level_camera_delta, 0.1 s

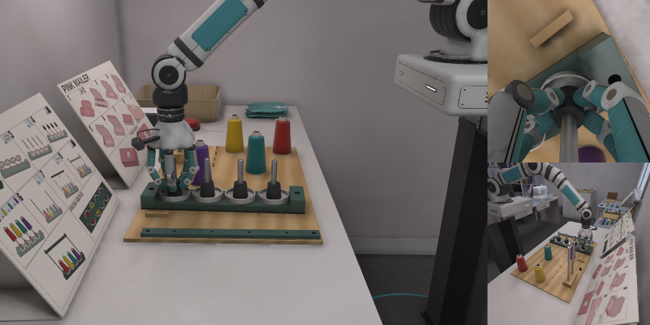R -157 409 965, 0 100 0, 1 0 100, 25, tips 0 -21 147, 20 -6 147, 12 17 146, -12 17 147, -19 -6 147. Base. Camera 471, 0 35 94, 100 -1 0

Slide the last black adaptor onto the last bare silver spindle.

R500500500500501500501t500499500i501500500m500501500r499500500l499500500 B500500500
